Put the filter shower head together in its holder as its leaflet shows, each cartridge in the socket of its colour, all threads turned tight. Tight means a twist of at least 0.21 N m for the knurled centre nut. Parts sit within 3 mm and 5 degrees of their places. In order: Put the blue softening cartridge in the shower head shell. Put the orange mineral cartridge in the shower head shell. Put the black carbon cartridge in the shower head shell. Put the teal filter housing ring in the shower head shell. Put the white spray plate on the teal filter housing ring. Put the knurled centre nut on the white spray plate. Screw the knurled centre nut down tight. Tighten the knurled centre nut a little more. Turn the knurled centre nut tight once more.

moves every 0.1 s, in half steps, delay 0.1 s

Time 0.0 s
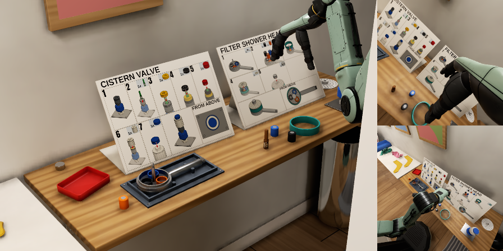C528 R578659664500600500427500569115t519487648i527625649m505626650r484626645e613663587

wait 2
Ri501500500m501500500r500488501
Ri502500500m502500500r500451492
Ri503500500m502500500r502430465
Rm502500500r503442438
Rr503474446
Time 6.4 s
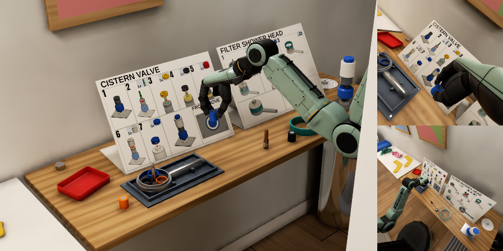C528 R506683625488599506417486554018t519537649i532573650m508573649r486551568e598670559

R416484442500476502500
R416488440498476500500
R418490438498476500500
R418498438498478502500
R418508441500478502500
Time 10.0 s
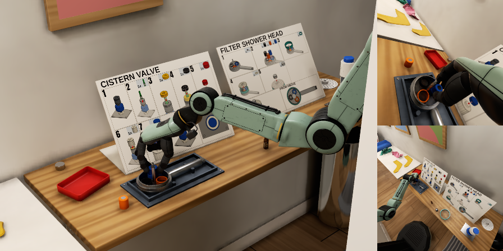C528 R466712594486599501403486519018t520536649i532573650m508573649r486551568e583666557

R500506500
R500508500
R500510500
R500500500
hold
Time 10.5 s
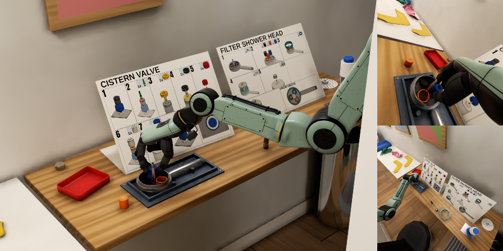C528 R466712594486599501403486519018t520537649i532573650m508573649r486551568e583666557

Ri497489496m500493497
hold
hold
hold
R500500500t502516495i498491497m500494498
R500498500t501506498i499496499m500498499
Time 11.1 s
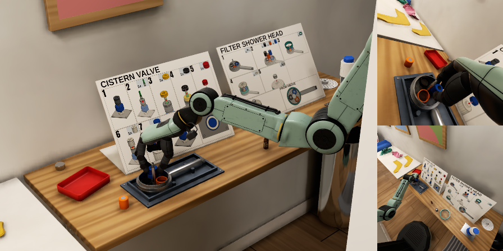C528 R466712594486599501403486519018t520536649i531574650m508573649r486551568e583666557

Rt500499500i500501500m500501500
R500496500
R500494500i500501500m500501500
Rt500499500i500501500m500501500
R500498500t500498500i500502500m500503500
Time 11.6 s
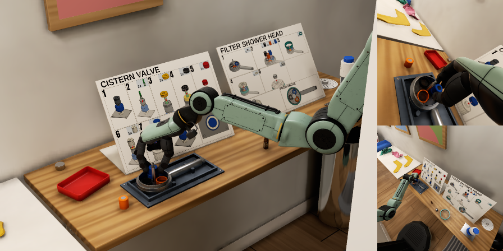C528 R466711594486599501403486519022t520534649i531576650m508575649r486551568e583666557

R500498500t500494500i500507500m500508500r500499503
Rr500499506
Rt500497500r500499506
R500496500t500501500i500501500m500501500r500499507
R500478502t500498500i500503500m500503500r500499506
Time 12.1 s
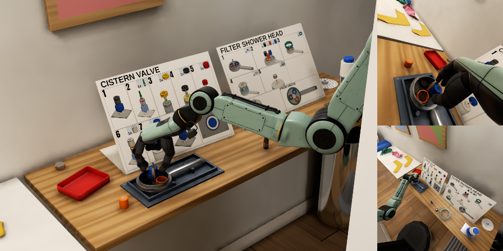C528 R466711594486599501403486519035t520529649i531583650m508583649r487550575e583666557

R500458502t499494500i500506500m500506500r500499505
R500436498t499491500i500508500m500508501
R494424487500502500500m500506500
R477432461500508500500
R458454436500512500500
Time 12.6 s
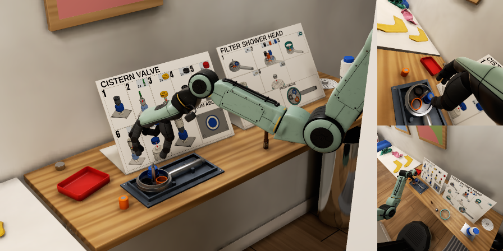C528 R463693589485599502404485523052t519521649i531591650m508591650r487549580e580665556

R450490424502514502500
R447518422502514502500
R453536431502512502500
R462542444503510504500
R472544458501508504500
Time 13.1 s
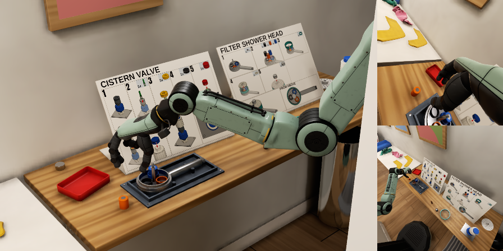C528 R451699572485599506407484533052t519521649i531591650m508592650r487549580e573663548

R481542471
R491536485500502502500
R499530496
R502518500
hold
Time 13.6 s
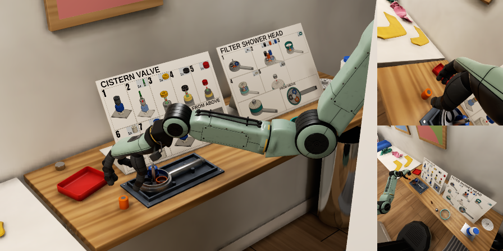C528 R448707567483598506408482536052t519521649i531591650m508592650r487549580e572662546

R500500500
hold
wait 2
R497508496t501506500i500495500m500497500
R494518491t501507500i500494500m500495500
R494526487t500507500i500494500
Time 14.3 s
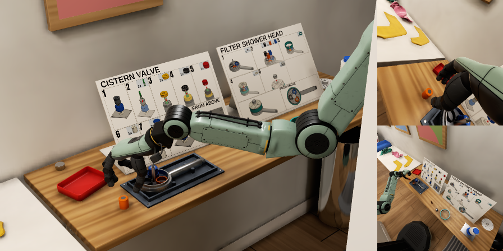C528 R447710566483598506408482535044t520525649i531587650m508589650r487549580e572662546

R494530489t500505500i500494500m500496500
R497530492t500504500i500494500m500496500
R499526496t500504500i500494500m500496501
R500518498t500504500i500493500m500496501
R500510500t500504500i500493500m500495500
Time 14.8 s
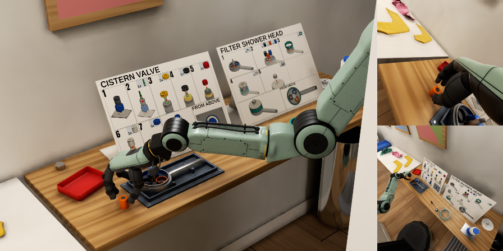C528 R447717565484598506408483536030t520532649i531578650m508583650r487549580e571662545

R500504500t500505500i500493500m500494500
Rt500505500i500493500m500494500
Rt500499500i499498500m500494500
Ri499499499m500494500
Rm500497499
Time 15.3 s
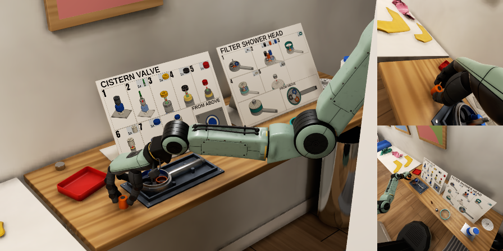C528 R446717565483598506408482536022t519533649i531573651m508575650r487549580e571662545

Rt501511497i499492498m500498498r500500499
Rt501519496i499490498m500496498r500500496
Rt501519496i499490498m500495498
R500496500t502517496i498490497r500500496
R500480500m499493497r500500497
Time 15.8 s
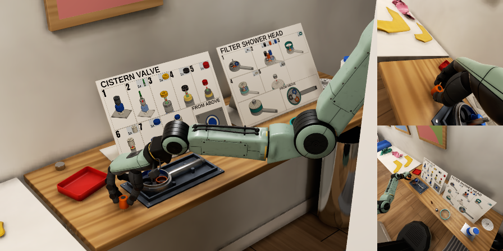C528 R447717565483598506408482536018t519535649i532571651m508574650r487549576e571662545

R500460502r500500497
R503444508498510498500r500501497
R510440512497522496500
R513444516497530496500t503517495r500501497
R515452518498536498500t503519494i498489496m500493497r500501497
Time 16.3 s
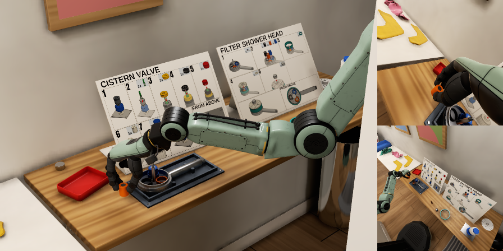C528 R448705567485599506413484546018t519535649i531571651m508573650r487550571e570662545

R515460518498536498500t503521494i498488496m500492497r500501497
R515466518500536498500t503522493i498487495m500491496r500501498
R515468518500536498500
R515470518500536498500r500501499
R517472517500536498500
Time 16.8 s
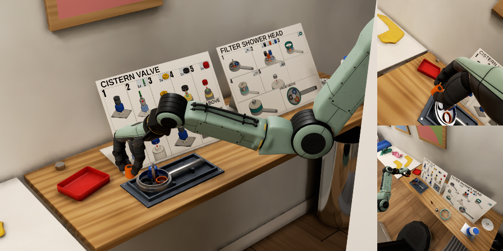C528 R453695572488599509433486573017t518536649i532571650m508573649r487551568e567660543

R517474517500536498500
R517476517500536498500
R517478515502536498500
R517480515502536500500
R519482515500536500500
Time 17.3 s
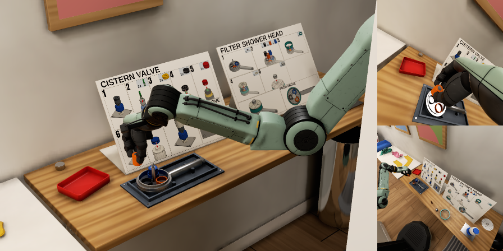C528 R459688577492599512465486593017t518536649i532570650m508573649r487552567e561656541

R519482515500536498500
R519484517502536498500
R517486517502534500500
R519490513500534500500t504522494
R519494513500536498500
